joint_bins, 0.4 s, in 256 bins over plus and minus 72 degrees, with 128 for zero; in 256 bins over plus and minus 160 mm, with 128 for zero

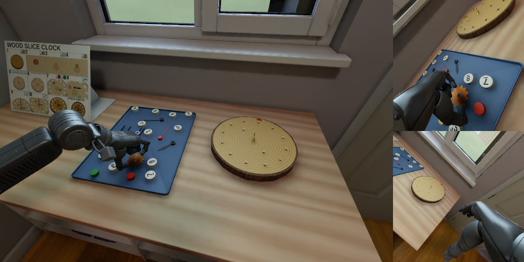R joints 169 81 -89 114 -72 115 -142, 300 -379 362, 0 0 -100, 100 0 0, 96, tips 15 -12 123, 21 106 124, 4 106 125, -13 107 122, -28 104 102. L joints 73 58 -59 107 72 -63 9, 546 225 17, 0 0 -100, -81 59 0, 28, tips 16 -18 108, 16 -77 108, 6 -44 64, -10 -41 57, -22 -42 52. Torso joints 158. Base. Head 3 29. Camera 186 4 463, 75 5 -65, 5 -100 -1

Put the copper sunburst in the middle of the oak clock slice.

128 128 128 128 128 128 128 255 128 128 128 128 128 128 128 128 128 128 128 128 128 128 128 144 107 125 124 123 114 143 34 128 128 128 128 128 128 128 128 128 127 127 127 128 128 128 127 128 128 128 128 128
